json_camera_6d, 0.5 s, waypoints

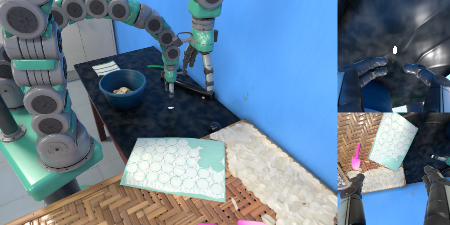R 90 -115 721, 0 76 65, -35 -61 71, 126, tips 0 -75 146, 12 74 147, -12 74 147. L 5 -95 1195, -2 76 65, 14 64 -75, 30, tips 0 27 129, 12 -20 131, -12 -20 131. Camera 794, 0 -76 -65
{"right": {"position": [0.090, -0.115, 0.721], "rotation": [-0.938, 0.223, -0.264, -0.345, -0.610, 0.713], "gripper": 0.126, "thumb": [0.000, -0.075, 0.146], "index": [0.012, 0.074, 0.147], "middle": [-0.012, 0.074, 0.147]}, "left": {"position": [0.005, -0.095, 1.195], "rotation": [0.989, -0.082, 0.120, 0.145, 0.642, -0.753], "gripper": 0.030, "thumb": [0.000, 0.027, 0.129], "index": [0.012, -0.020, 0.131], "middle": [-0.012, -0.020, 0.131]}}

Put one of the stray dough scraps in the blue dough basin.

{"right": {"position": [0.090, -0.115, 0.721], "rotation": [-0.938, 0.222, -0.264, -0.345, -0.611, 0.713], "gripper": 0.126, "thumb": [0.000, -0.075, 0.146], "index": [0.012, 0.074, 0.147], "middle": [-0.012, 0.074, 0.147]}, "left": {"position": [0.012, -0.056, 1.227], "rotation": [0.993, -0.077, 0.093, 0.120, 0.648, -0.752], "gripper": 0.024, "thumb": [0.000, 0.022, 0.129], "index": [0.012, -0.018, 0.130], "middle": [-0.012, -0.018, 0.130]}}
